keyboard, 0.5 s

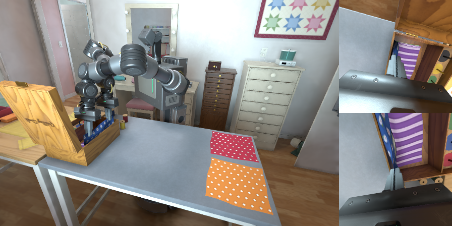R -332 444 863, -1 100 -3, -97 0 26, 2. L -376 444 697, -4 99 -17, -97 0 26, 2. Base. Camera 590, 1 42 91, 100 -3 0

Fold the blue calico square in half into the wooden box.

R> a23 f15 w7 x2 L> a24 f15 w6 x2
